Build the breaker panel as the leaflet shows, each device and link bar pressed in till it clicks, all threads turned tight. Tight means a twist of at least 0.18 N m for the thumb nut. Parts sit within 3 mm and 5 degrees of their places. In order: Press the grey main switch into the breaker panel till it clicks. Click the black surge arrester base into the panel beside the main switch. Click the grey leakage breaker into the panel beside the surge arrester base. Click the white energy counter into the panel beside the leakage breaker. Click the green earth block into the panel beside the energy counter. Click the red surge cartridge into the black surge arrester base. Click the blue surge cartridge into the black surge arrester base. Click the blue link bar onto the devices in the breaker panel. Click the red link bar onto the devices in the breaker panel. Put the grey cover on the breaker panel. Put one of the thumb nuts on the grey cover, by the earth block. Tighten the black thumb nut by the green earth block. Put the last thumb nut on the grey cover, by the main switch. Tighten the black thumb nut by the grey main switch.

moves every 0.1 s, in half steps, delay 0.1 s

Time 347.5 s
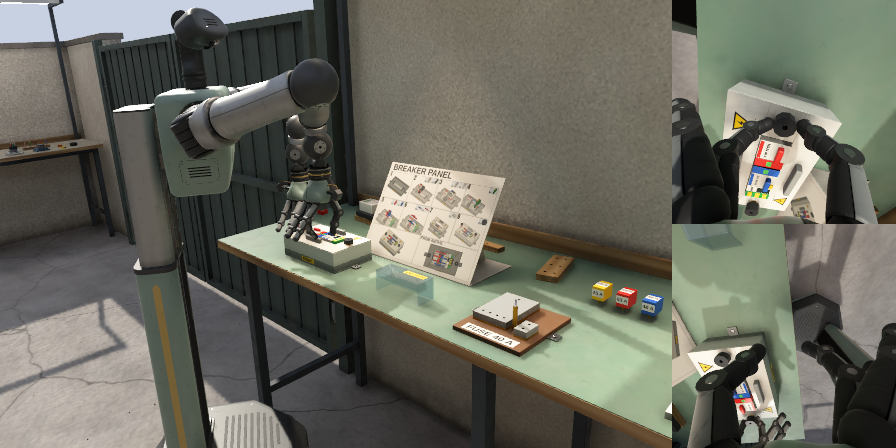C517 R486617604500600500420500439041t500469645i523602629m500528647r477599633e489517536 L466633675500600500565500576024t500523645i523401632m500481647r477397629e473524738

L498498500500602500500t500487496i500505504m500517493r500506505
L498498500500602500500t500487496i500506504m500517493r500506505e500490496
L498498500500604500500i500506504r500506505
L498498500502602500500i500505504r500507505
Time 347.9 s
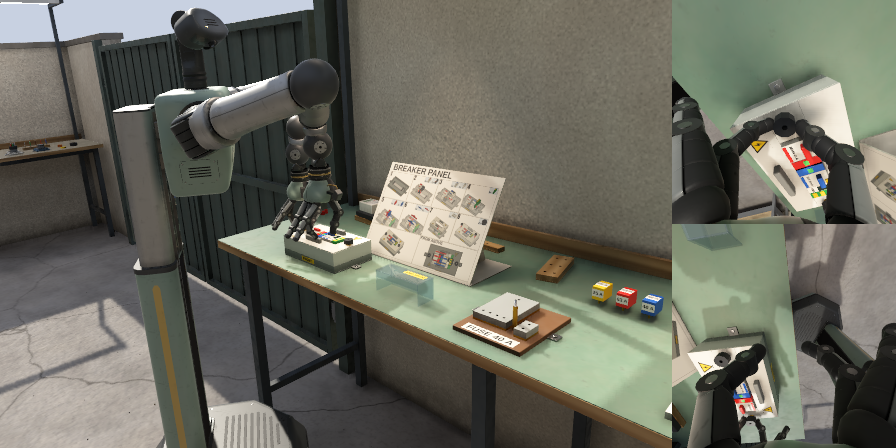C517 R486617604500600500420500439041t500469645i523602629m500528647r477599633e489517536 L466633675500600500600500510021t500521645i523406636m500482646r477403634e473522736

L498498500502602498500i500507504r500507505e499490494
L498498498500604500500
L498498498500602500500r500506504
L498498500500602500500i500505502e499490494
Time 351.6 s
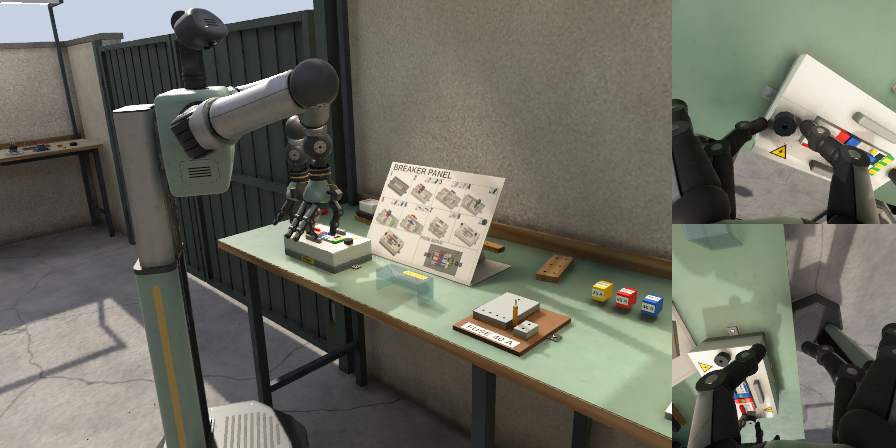C517 R486617604500600500420500439041t500469645i523602629m500528647r477599633e489517536 L466633675500600500594499467037t500528645i523398630m500473646r477403634e473521735

L498498500498396500500e499508506
L498500502500398500500r500496497
L498500500500398500500t500499500m500501500r500493494
L496500500498394500500t500495500m500505500e498508504
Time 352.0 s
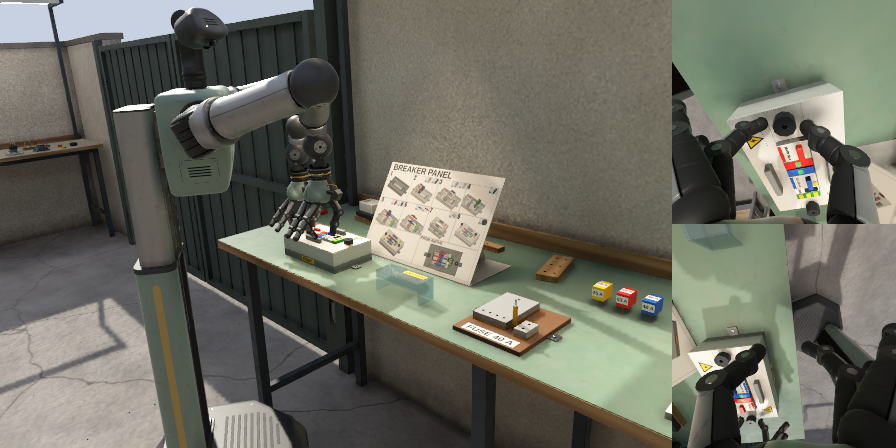C517 R486617604500600500420500439041t500469645i523602629m500528647r477599633e489517536 L466633675500600500590500543037t500528645i523398629m500473646r477404635e473522736

L498498500498402500500
L498498500500442500500m500505500
Lt500496500m500505500
L498498500500502500500t500496500m500505500
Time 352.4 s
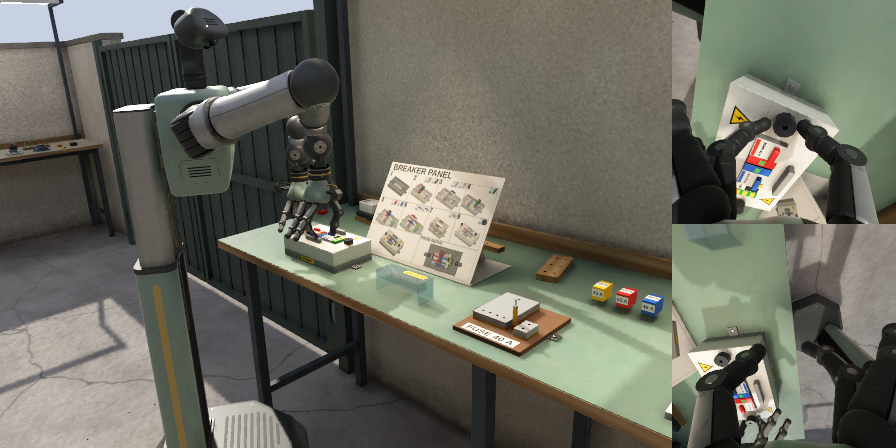C517 R486617604500600500420500439041t500469645i523602629m500528647r477599633e489517536 L466633675500600500546500589028t500524645i523398629m500478646r477400632e473524737

L498498500500514500500t500501500m500505500
L496498500500548498500t500499500m500501500
L496500500500584500500t500495498i500502502m500507497r500499499
L498500500500602500500t500490497i500506505m500513495r500502501e498490498
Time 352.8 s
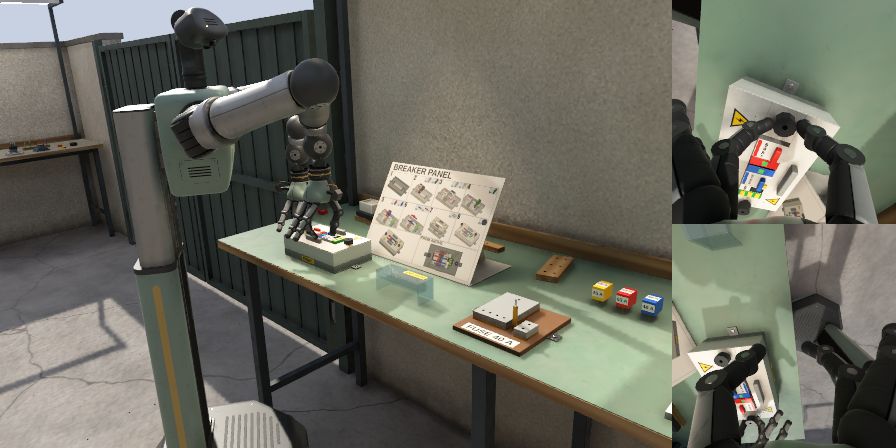C517 R486617604500600500420500439041t500469645i523602629m500528647r477599633e489517536 L466633675500600500553500585025t500523645i523398629m500481647r477400631e473524737

L500498500500604500500t500487495m500517493r500505504
L498498500502606500500t500488496i500506505m500516494r500507505
L498498498502604500500t500488496i500506505r500505504
L498498498500604500500i500507505r500503502e499488494
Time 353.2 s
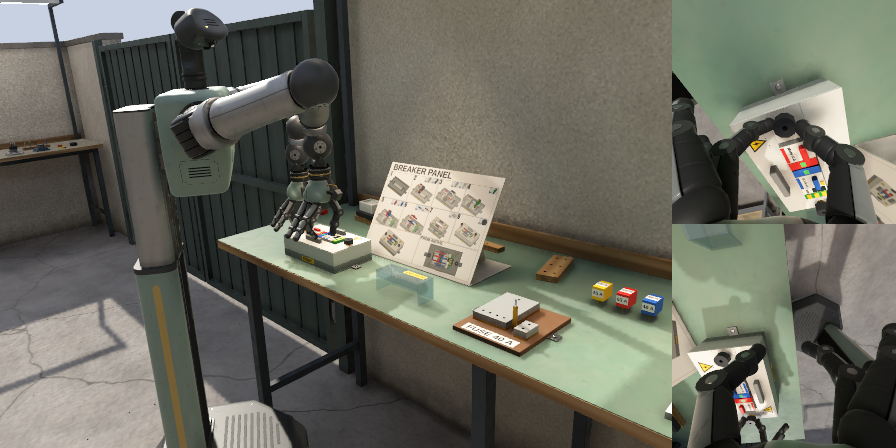C517 R486617604500600500420500439041t500469645i523602629m500528647r477599633e489517536 L466633675500600500599500516022t500522644i523403634m500482646r477407637e473522736

L498498498500606500500i500507505r500501500
L498498498500606500500i500507504r500501500
L498498498500604500500i500507504m500517494r500503502
L496498498500606500500i500507504r500506503e499490494
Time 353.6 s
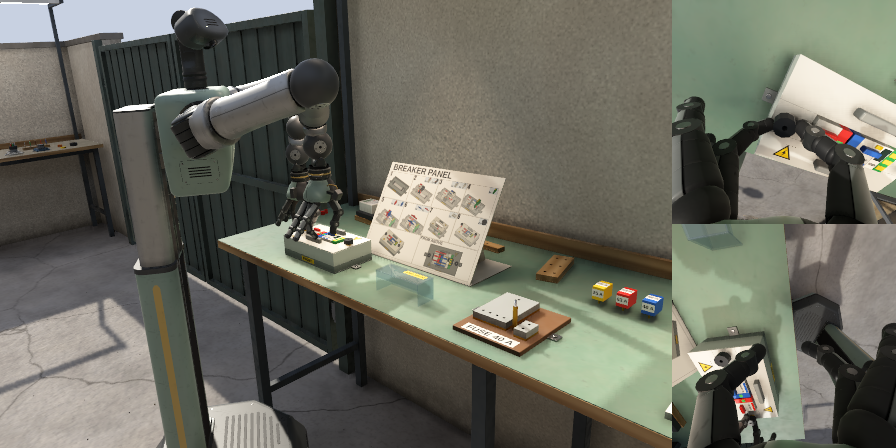C517 R486617604500600500420500439041t500469645i523602629m500528647r477599633e489517536 L466633675500600500581500442022t500521644i523411639m500482646r477411640e473520735

L496498498502606498500i500507504
L496498498502606498500
L496498498500606500500i500504502r500504502e498490496
L496498498500604502500r500505502
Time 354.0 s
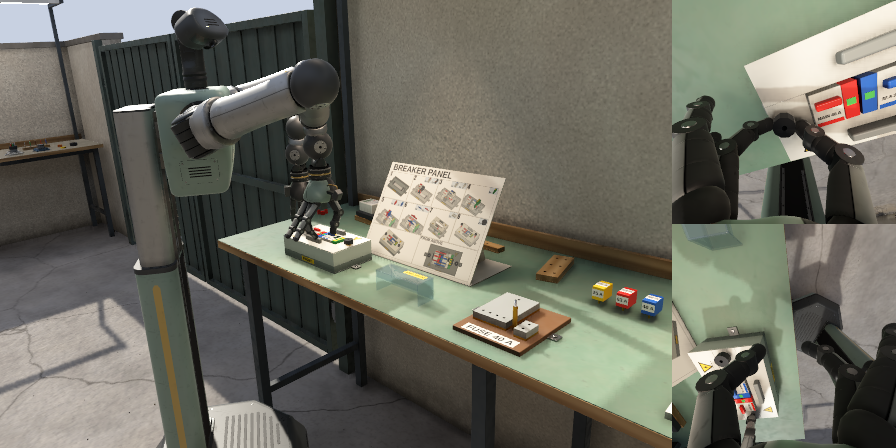C517 R486617604500600500420500439041t500469645i523602629m500528647r477599633e489517536 L466633675501600500516500401022t500521644i523418644m500482646r477417643e473518734

L496498498502606500500
L496498498502604500500
L496498498500604500500t500490497i500502500m500518493e499490494
L496498500500604500500
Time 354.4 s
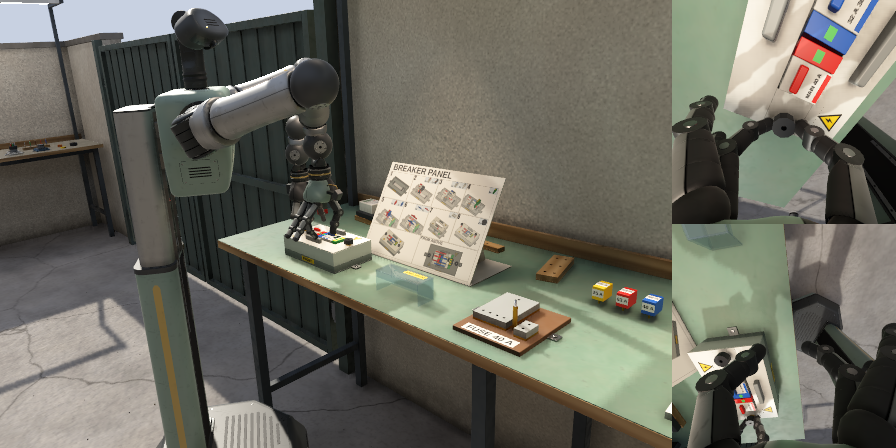C517 R486617604500600500420500439041t500469645i523602629m500528647r477599633e489517536 L466633675501600500450501414022t500521644i523420645m500481647r477422645e473516732

L496498500500600500500
L496498500500562500500
hold
hold
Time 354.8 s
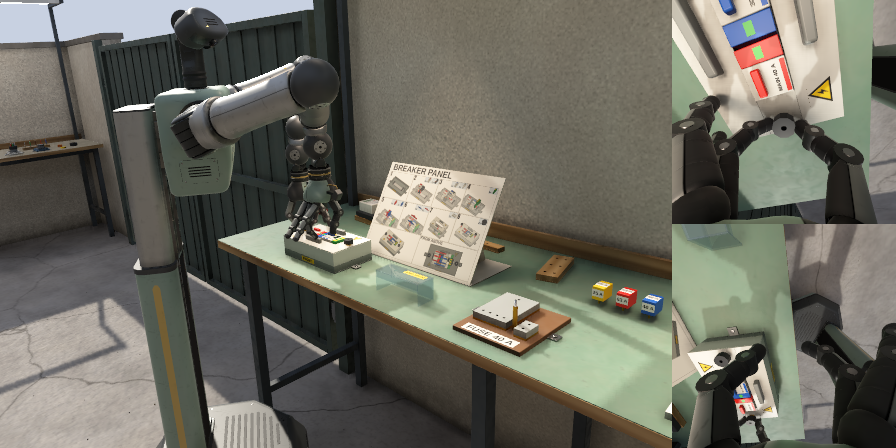C517 R486617604500600500420500439041t500469645i523602629m500528647r477599633e489517536 L466633675500600500405500469022t500521644i523422645m500481647r477422645e473515732

hold
hold
L496498500500498500500t500495499m500509497
L496498500500494500500t500501500m500501500
L496498498500494500500m500499500
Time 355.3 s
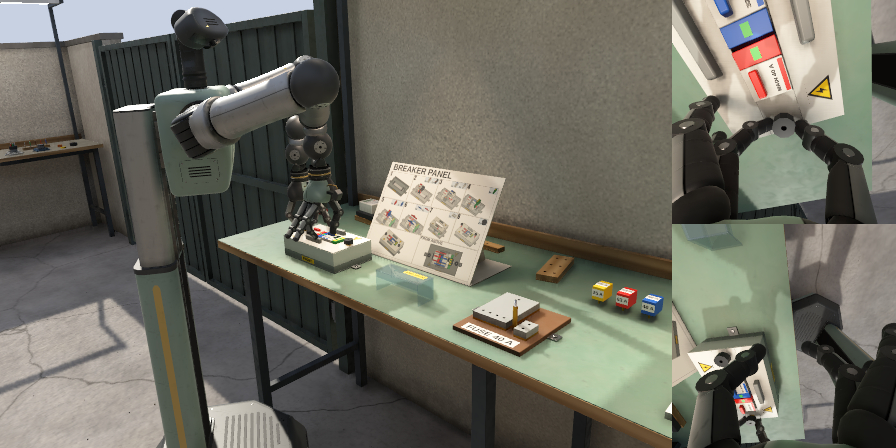C517 R486617604500600500420500439041t500469645i523602629m500528647r477599633e489517536 L466633675501600500404500471022t500521645i523422645m500481647r477422645e473515732

L496498498500486500500t500501500
L496500500500452500500t500501500m500500499e500502500
L498500502500416500500t500502500i500498499m500500499r500498499
L498498500500398500500t500505500i500495498m500496499r500495498
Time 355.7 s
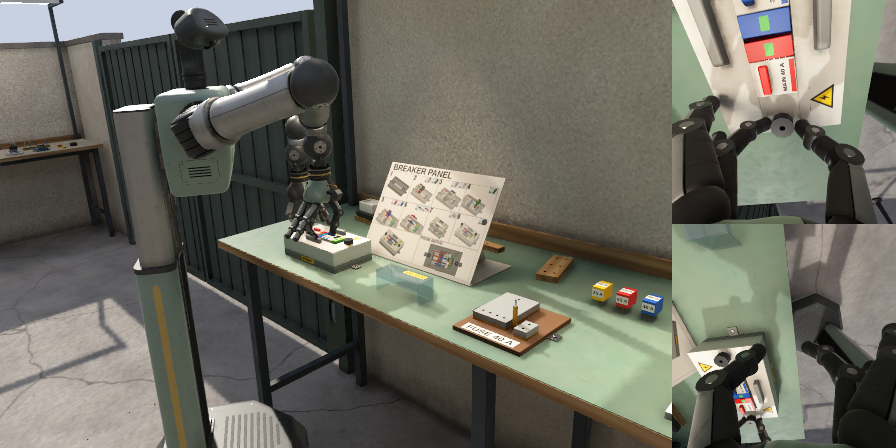C517 R486617604500600500420500439041t500469645i523602629m500528647r477599633e489517536 L466633675500600500415500447026t500522645i523422645m500478647r477422645e473515732

L498498500498394500500t500506500i500486493m500494500r500486492e500508504
L498500500498394500500i500485492r500483490
L498500502498396498500i500487492m500498500r500484490
L498498500500394498500i500488491r500488491
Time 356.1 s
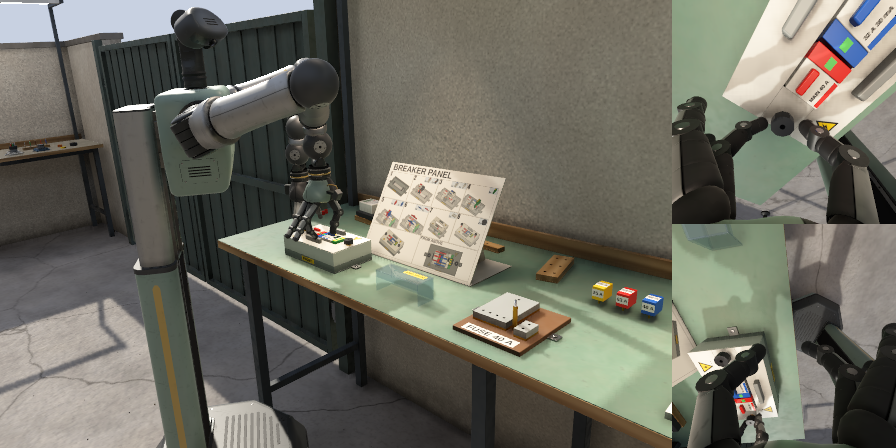C517 R486617604500600500420500439041t500469645i523602629m500528647r477599633e489517536 L466633674500600500468500405035t500527645i523411639m500473647r477411639e473517733

L498498500500396500500i500491493r500492494e500506504
L498500500498392500500i500493494
L498498500498392500500
L498498500500396500500i500498498r500499499e501506506
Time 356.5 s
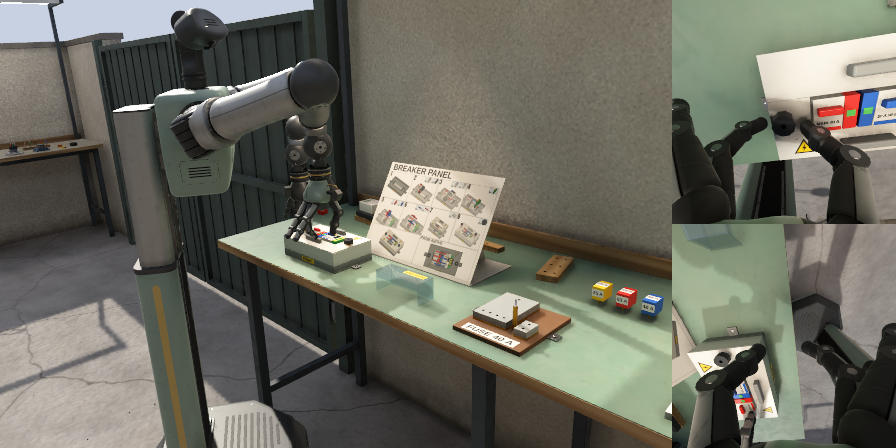C517 R486617604500600500420500439041t500469645i523602629m500528647r477599633e489517536 L466633674500600500554500416037t500528645i523399630m500473646r477398630e473519734

L498500502500394500500
L498500500500394500500e501506506
L498498500498394498500
L498498500500394498500r500498498
